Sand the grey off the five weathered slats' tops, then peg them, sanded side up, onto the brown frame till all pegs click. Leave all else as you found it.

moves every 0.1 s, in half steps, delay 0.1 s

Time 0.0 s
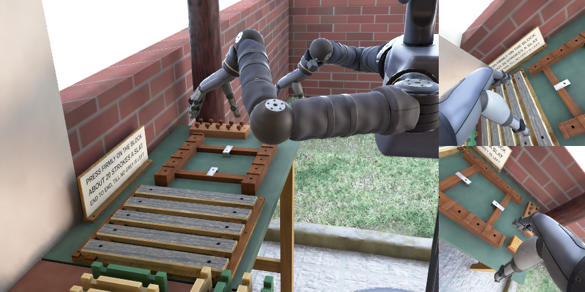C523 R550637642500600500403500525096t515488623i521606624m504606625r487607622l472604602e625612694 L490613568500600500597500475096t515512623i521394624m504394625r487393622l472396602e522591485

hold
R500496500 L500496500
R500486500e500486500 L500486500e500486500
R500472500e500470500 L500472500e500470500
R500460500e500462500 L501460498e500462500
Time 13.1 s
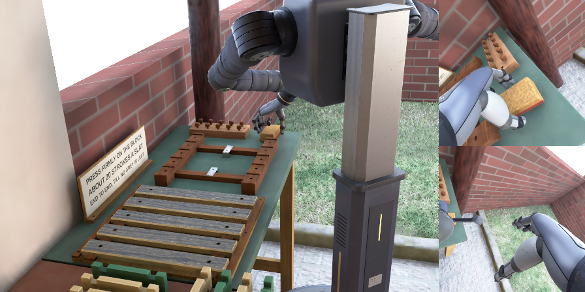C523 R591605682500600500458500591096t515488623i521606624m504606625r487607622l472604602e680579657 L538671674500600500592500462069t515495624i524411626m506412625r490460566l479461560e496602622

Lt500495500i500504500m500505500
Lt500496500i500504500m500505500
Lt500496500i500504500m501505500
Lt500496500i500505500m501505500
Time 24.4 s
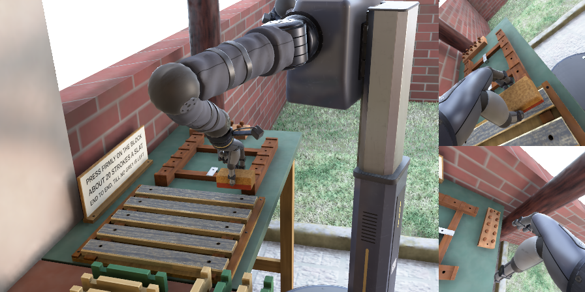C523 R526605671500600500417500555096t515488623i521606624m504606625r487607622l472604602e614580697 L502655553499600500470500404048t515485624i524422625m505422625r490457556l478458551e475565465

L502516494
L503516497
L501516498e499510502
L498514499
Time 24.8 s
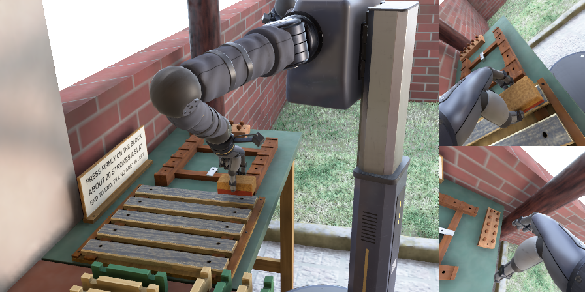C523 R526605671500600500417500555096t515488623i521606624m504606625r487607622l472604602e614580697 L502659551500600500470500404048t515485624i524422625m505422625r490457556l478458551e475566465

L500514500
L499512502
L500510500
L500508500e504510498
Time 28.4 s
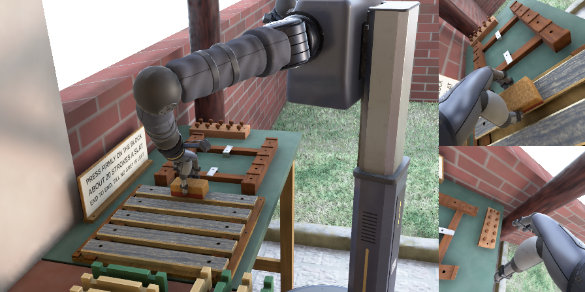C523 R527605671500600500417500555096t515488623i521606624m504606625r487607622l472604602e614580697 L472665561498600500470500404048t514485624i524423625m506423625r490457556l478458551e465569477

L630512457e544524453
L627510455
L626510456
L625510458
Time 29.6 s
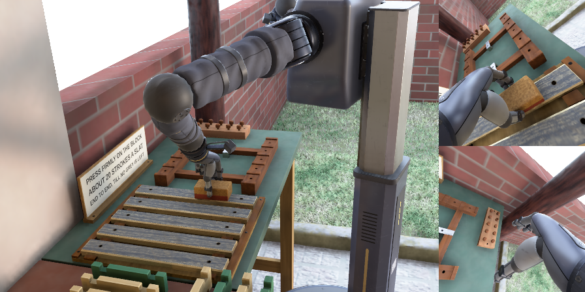C523 R527605671500600500417500555096t515488623i521606624m504606625r487607622l472604602e614579697 L482665558500600500470500404048t517486624i524423625m507423625r490457556l478458551e471571471

L332514547e464530556
L319514552e458536572
L322514552t503456485e457538585
L346514546e463538587
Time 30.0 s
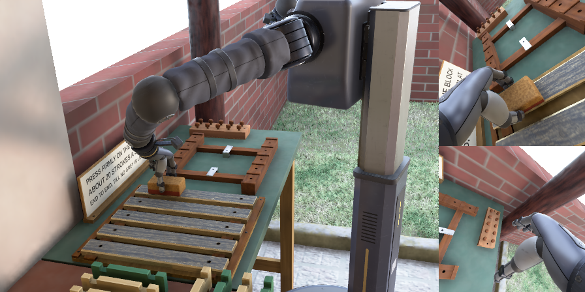C523 R527605671500600500417500555096t515488623i521606624m504606625r487607622l472604602e614579697 L446665569500600500470500404048t516486624i524423625m507423625r490457556l478458551e462575483

L458514511e490516526
L587514470e521488452
L664514444e538470417
L686512437
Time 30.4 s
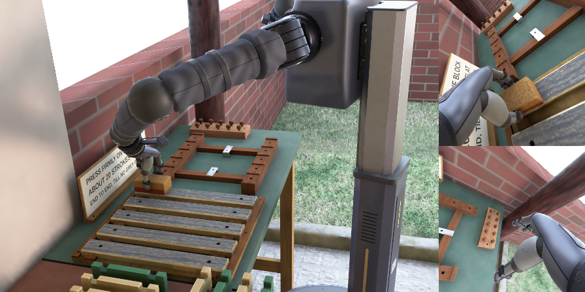C523 R526605672500600500417500555096t515488623i521606624m504606625r487607622l472604602e614579697 L445665570499600500471500404048t513485624i524423625m506423625r490457556l478458551e460577487

L682512441
L658512450
L639512457
L633510457
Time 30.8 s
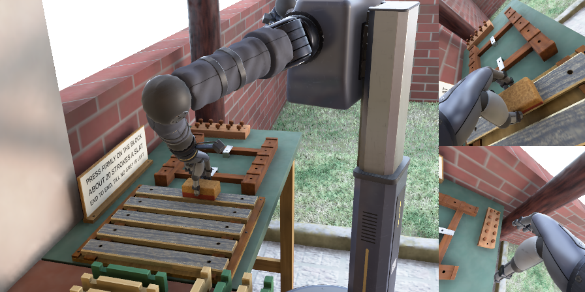C523 R526605672500600500417500555096t515488623i521606624m504606625r487607622l472604602e614580697 L481665559498600500471500404048t513485624i524423625m506422625r490457556l478458551e470572472

L632510456
L628510458
L625510458
L559510478
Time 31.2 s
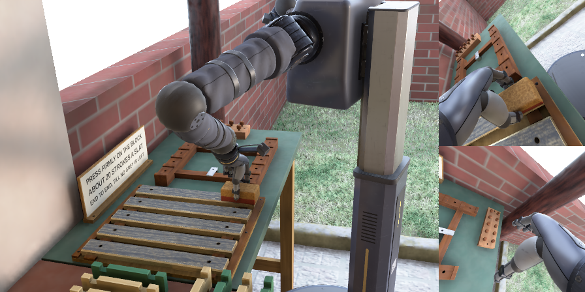C523 R527605671500600500417500555096t515488623i521606624m504606625r487607622l472604602e614580697 L508665550499600500470500405048t512485624i524423625m506422625r490457556l478458551e477573465

L460510510
L394510530
L372512537
L368512536
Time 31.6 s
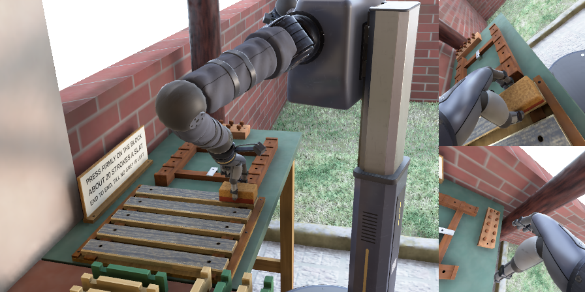C523 R527605671500600500417500555096t515488623i521606624m504606625r487607622l472604602e614580697 L500665553500600500470500404048t516486624i524423625m507423625r490457556l478458551e477573465

L368512536
L364512537
L341514545e464524551
L318514553t501456485e458532567
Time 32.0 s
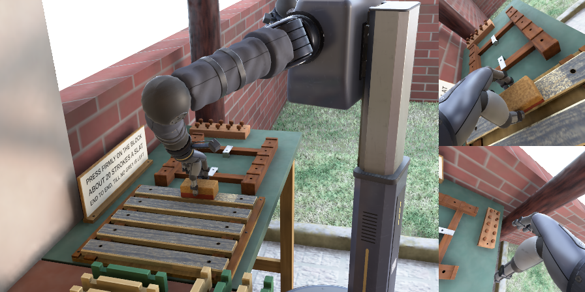C523 R527604671500600500417500555096t515488623i521606624m504606625r487607622l472604602e614580697 L471665561500600500470500404048t517486624i524423625m507423625r490457556l478458551e469573473

L315514553
L322516552t503456485
L394514530
L526514488
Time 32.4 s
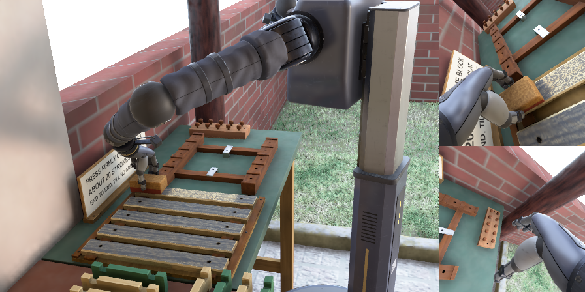C523 R527605671500600500417500555096t515488623i521606624m504606625r487607622l472604602e614579697 L434665573500600500471500404048t516486624i524423625m507423625r490457556l478458551e460580489

L626514456e532472427
L677512440e541464416
L673512442
L607510466
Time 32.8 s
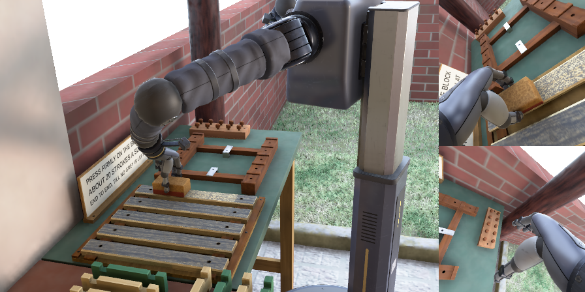C523 R527605671500600500417500555096t515488623i521606624m504606625r487607622l472604602e614580697 L460665565499600500471500404048t513485624i524423625m506423625r490457556l478458551e465575480

L539510489t508456485
hold
hold
L558512479
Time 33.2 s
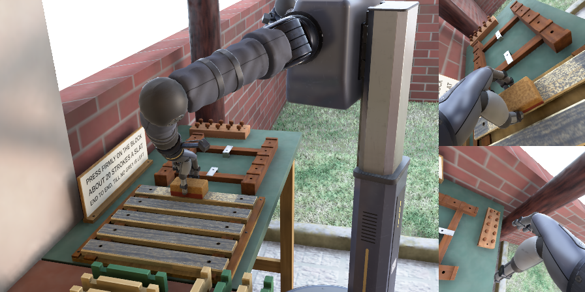C523 R526605672500600500417500555096t515488623i521606624m504606625r487607622l472604602e614580697 L468665562499600500470500404048t514486624i524423625m507423625r490457556l478458551e468574474

L612512463
L636510454t505456485
L636512454
L630512457
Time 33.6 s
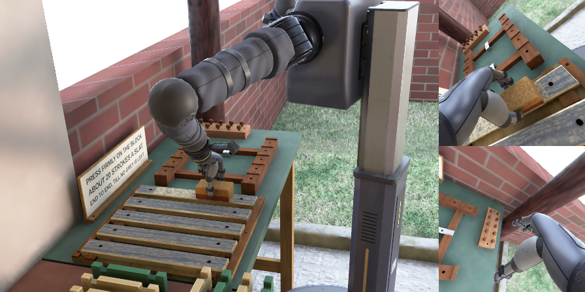C523 R527605671500600500417500555096t515488623i521606624m504606625r487607622l472604602e614580697 L490665556499600500470500405048t514486624i524423625m506423625r490457556l478458551e473573468

L628512458
L610510463
L523510489
L429512517
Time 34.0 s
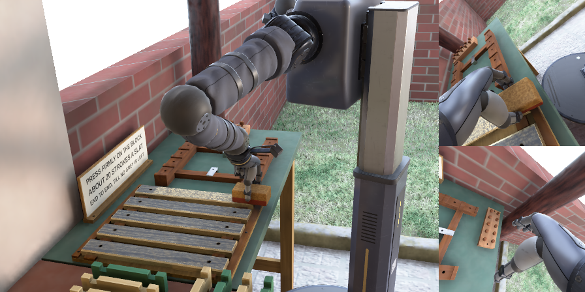C523 R527605671500600500417500555096t515488623i521606624m504606625r487607622l472604602e614580697 L514665548500600500470500405048t512485624i524423625m506422625r490457556l478458551e479575463

L380512533
L369512537
L368512536e461496538
L368512536
